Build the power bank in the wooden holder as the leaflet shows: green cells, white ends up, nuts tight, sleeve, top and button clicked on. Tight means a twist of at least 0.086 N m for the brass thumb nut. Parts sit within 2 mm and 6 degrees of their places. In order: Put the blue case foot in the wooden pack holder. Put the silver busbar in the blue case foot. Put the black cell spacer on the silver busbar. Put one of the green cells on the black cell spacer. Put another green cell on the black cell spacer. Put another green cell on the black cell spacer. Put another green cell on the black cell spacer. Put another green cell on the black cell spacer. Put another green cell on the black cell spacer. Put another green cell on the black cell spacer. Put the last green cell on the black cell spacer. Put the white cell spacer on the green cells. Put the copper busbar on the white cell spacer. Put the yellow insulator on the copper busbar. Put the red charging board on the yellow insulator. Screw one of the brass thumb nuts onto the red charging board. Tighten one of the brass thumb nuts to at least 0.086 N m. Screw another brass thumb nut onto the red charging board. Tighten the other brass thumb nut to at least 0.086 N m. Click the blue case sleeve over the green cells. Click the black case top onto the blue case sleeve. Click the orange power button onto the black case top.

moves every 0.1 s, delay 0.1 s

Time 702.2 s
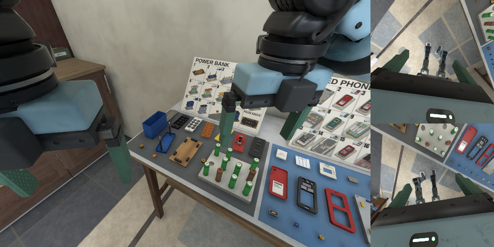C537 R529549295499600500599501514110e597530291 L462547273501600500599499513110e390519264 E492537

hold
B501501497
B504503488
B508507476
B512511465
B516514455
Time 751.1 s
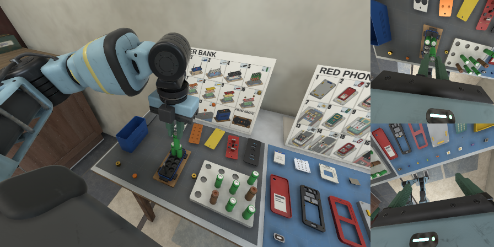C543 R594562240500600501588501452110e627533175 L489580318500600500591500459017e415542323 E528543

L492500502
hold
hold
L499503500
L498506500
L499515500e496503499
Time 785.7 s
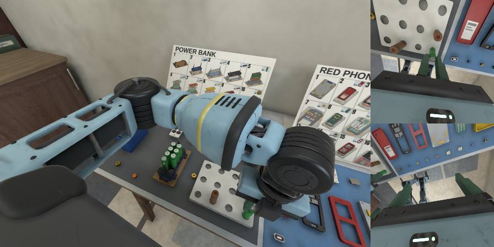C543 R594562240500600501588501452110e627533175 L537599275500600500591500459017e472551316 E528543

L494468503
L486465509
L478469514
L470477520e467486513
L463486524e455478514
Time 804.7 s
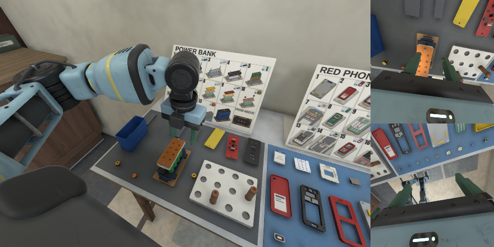C543 R594562240500600501588501452110e627533175 L498590324500600500589500454055e419546324 E528543

L539510529500503500500e540501503
L539512529501504500500e539501500
L538514528501504500500e540503498
L535519526501504500500
L532525524501504500500
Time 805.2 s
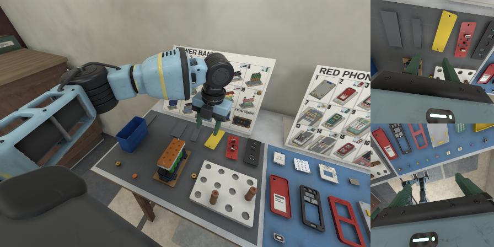C543 R594563240500600501588501452110e627533175 L519596339499600499586500448052e442547325 E528543

L524526519501504499500
L513525510
L505518504
L502508502
hold
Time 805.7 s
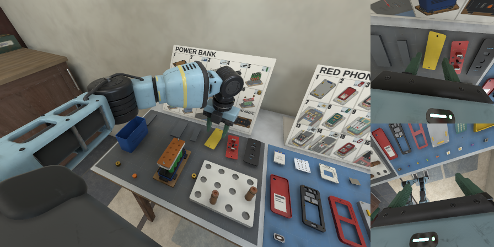C543 R594562240500600501588501452110e627533175 L528608346500600499583500445052e454553322 E528543

hold
hold
L500509499
L500517498500501500500
L500516498
L500509500
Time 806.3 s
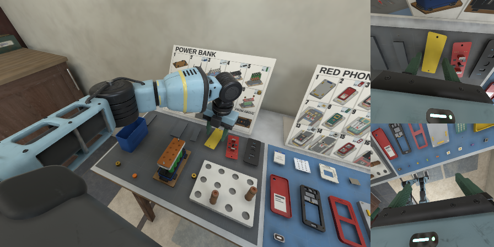C543 R594562240500600501588501452110e627533175 L528612345500600500583500444052e454555322 E528543

L500505500
L500504500
hold
hold
L500500500500500500481
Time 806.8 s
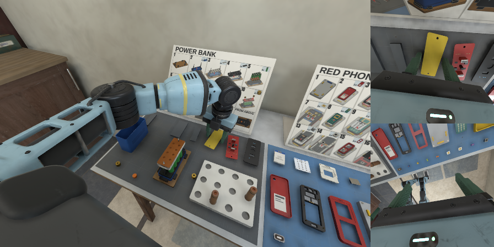C543 R594562240500600501588501452110e627533175 L528615345500600500583500444052e455557322 E528543

hold
hold
hold
L500499500
L500494500500500500492
L499486500e499490502
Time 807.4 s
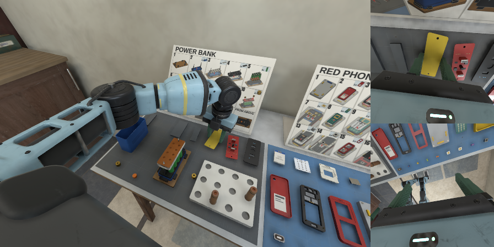C543 R594562240500600501588501452110e627533175 L528615345500600500583500444041e455557322 E528543

L496475498500499500500e494485503
L490467494500498500500e489483505
L481466488500497500500
L472469483500496500500
L464477478499496500500
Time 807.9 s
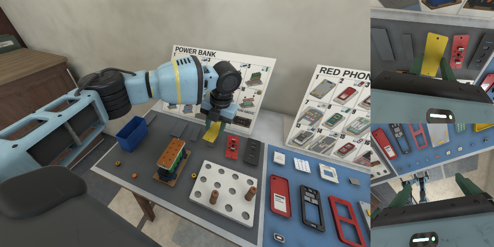C543 R594562240500600501588501452110e627533175 L523601342500600500584500446041e448550324 E528543

L458484474499495500500
L456489472499495501500e455496500
L456492472499495501500e456496497
L460494475499495500500e460497495
L466495479499495500500
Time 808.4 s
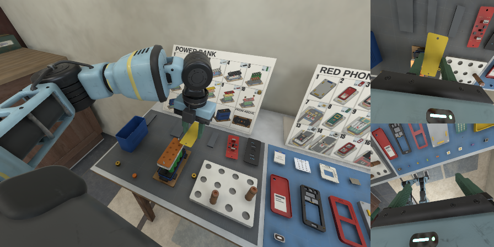C543 R594562240500600501588501452110e627533175 L501592329500600501589500454041e425547325 E528543

L476497485
L486498491499498501500
L494500496
hold
hold
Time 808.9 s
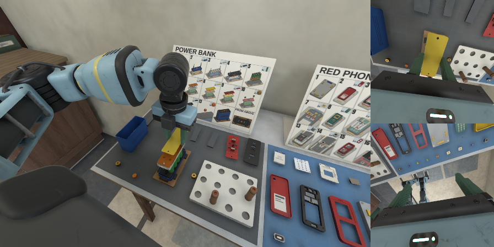C543 R594562240500600501588501452110e627533175 L490590322500600500591500458041e414546323 E528543

L498501497
L496502493
L495502489
L495503488
L496504489
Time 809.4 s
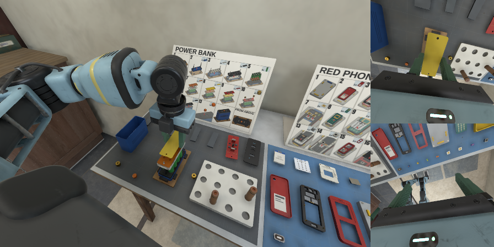C543 R594562240500600501588501452110e627533175 L488591320500600500591500459041e412547322 E528543

L496504492
L498504496
L499506499
L500508500
L500508500
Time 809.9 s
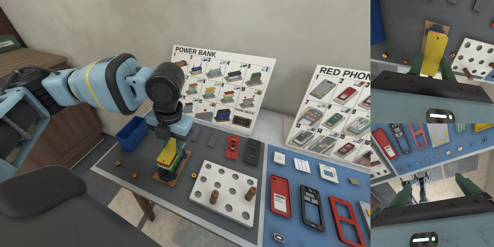C543 R594562240500600501588501452110e627533175 L487593316499600500591500459041e411548322 E528543

L500507500
L500505500
L500503500
hold
hold
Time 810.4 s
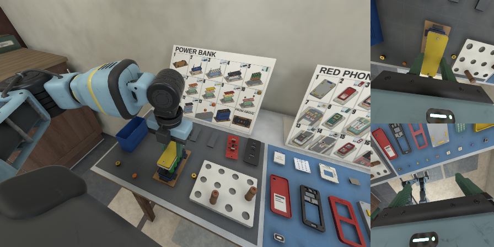C543 R594562240500600501588501452110e627533175 L487597316499600500591501459041e411549322 E528543

L500500500500500499514
L500500500500500499510
hold
hold
L501494500
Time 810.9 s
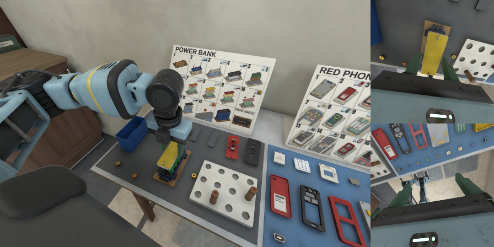C543 R594562240500600501588501452110e627533175 L487597316500600500591500459051e410550322 E528543

L502482501
L513481505
L531491510500498501500e532492508
L544503515500497501504
L548512516500497500500
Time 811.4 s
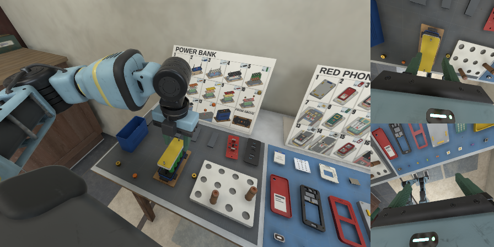C543 R594562240500600501588501452110e628533175 L493591318500600500591500460051e417547324 E528543

L546517516500498500497
L546518516501498500500
L547518516501498499500
L547519516501498499500
L546519516501497500500e546505492
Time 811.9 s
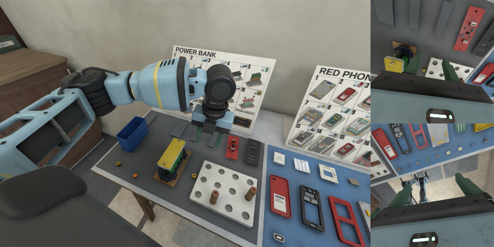C543 R594563240500600501588501452110e627533175 L519599327500600499593500464052e443551325 E528543

L545518515501497500500e547504489
L540515514e542502488
L530512511501499499500e532503489
L518507507
L508503503
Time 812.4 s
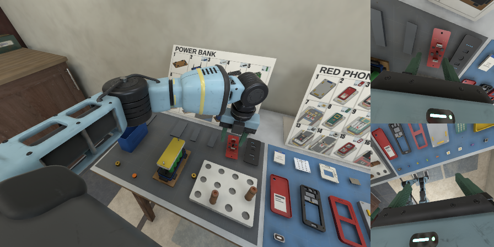C543 R594562240500600501588501452110e627533175 L541607334499600499595500468052e465552319 E528543

hold
hold
hold
L500508500500499500500
L500516500500498500500
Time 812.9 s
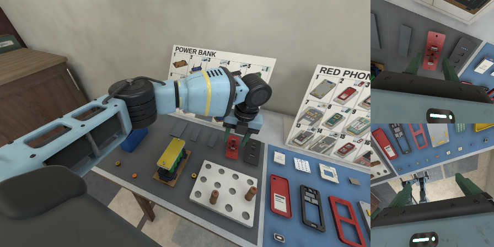C543 R594562240500600501588501452110e627533175 L543608334500600500595500468052e468552318 E528543

L500515500
L500510500
L500506500
L500504500
L500502500
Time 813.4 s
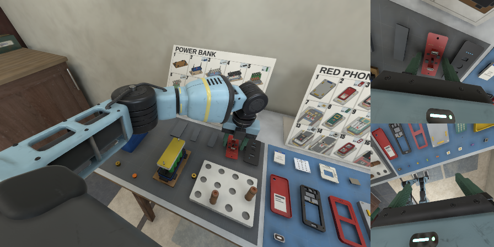C543 R594562240500600501588501452110e627533175 L543614334500600500595500470052e468556317 E528543

hold
L500500500500500500481
hold
hold
hold
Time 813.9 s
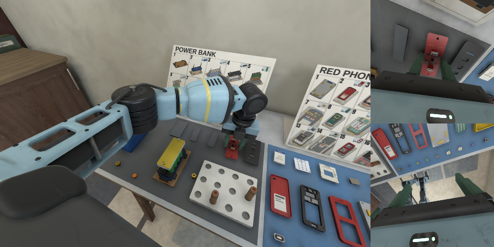C543 R594562240500600501588501452110e627533175 L543615334500600500595500470041e468556317 E528543

L500499500
L500494499
L498487499
L494477499
L487469498500501500500
L477467495
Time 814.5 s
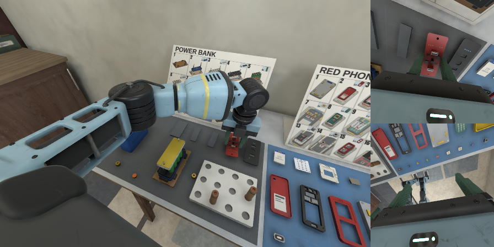C543 R594562240500600501588501452110e627533175 L542609334500600500595500470041e466554318 E528543

L468470492499502500500e466484512
L460477490499503501500
L454483489499503501500
L451490488499503501500
L450493488499503500500
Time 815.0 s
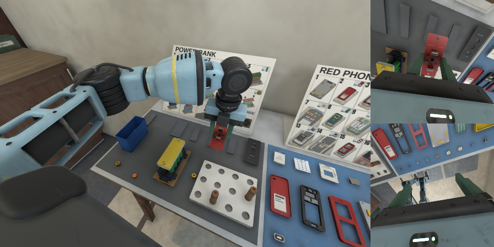C543 R594562240500600501588501452110e627533175 L524595330500600500594500465041e447547324 E528543

L450494488499503500500
L452495488499503501500
L457496489499503501500e458496495
L463497491
L474498493499502500500
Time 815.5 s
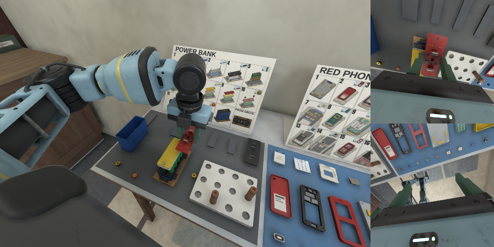C543 R594563240500600501588501452110e627533175 L498591324500600501592500460041e421547324 E528543

L484499496
L493499498
hold
hold
hold
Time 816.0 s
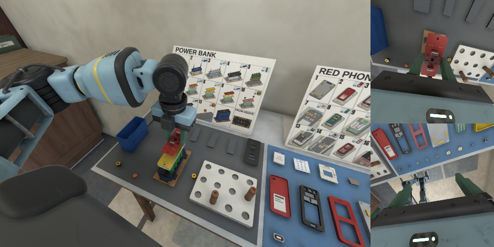C543 R594563240500600501588501452110e627533175 L490591322500600500591500458041e413547323 E528543

L499501497
L497502494
L495502490
L495502489
L496503490
L497504492
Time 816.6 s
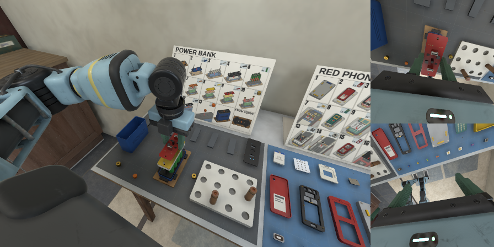C543 R594563240500600501588501452110e627533175 L488592319500600500591500458041e412548322 E528543

L498505496
L499506499
L499507500
L500508500
L500507500
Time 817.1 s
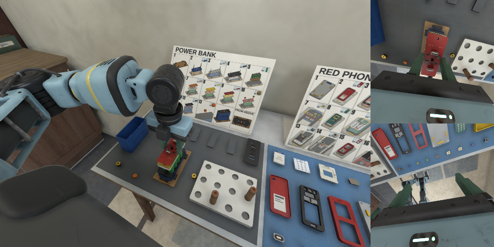C543 R594563240500600501588501452110e627533175 L487595317500600500591500459041e410549322 E528543

L500505500
hold
hold
hold
L500500500500500500515
L500500500500500500510
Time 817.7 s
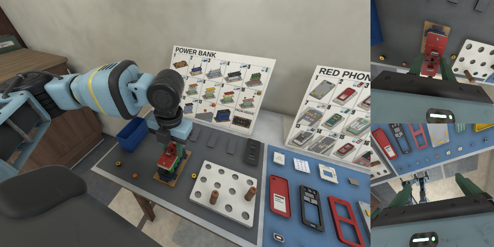C543 R594563240500600501588501452110e627533175 L487597317500600500591500459041e410550322 E528543

hold
hold
L500499500
L500496500
L500496500500500500485
L500498500
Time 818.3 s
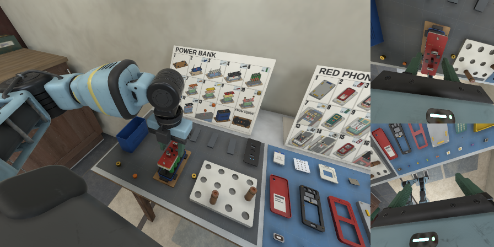C543 R594563240500600501588501452110e627533175 L487596317500600500591500459051e410550322 E528543

hold
hold
L500503500
L500507500
L500508500
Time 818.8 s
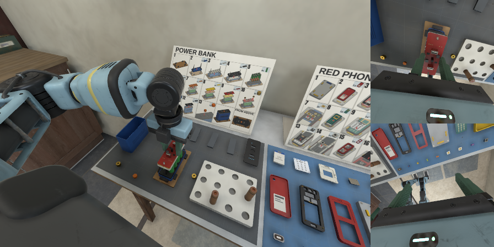C543 R594563240500600501588501452110e627533175 L487597317500600500591500459036e410550322 E528543

hold
L500500500
L500488500
L501479499500503500490e502487502
L503479498500510500500
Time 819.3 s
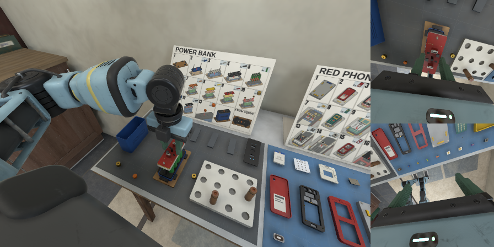C543 R594563240500600501588501452110e627533175 L487593316500600500591500458036e410549322 E528543

L507487496500523501500
L512495493500537500500
L517502490499545500500
L520505488499546500500
L520507487500546500500e521502504
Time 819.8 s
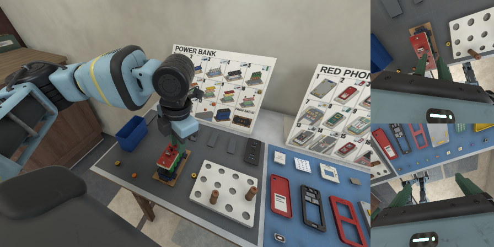C543 R594562240500600501588501452110e627533175 L493588312500600500551500414026e416546323 E528543

L517509489500548500500e520501502
L514510491500549500500
L512512492500548500500
L511518493500537500500
L511527493500517500500
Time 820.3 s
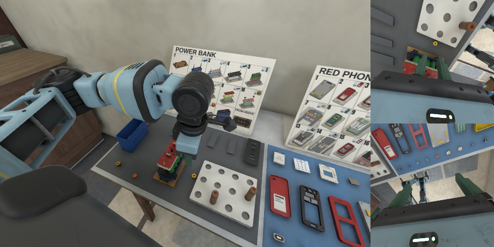C543 R594563240500600501588501452110e627533175 L501595307500600500466500406026e427549325 E528543

L509531494500504500500
L504529497
L502521499
hold
L500502499
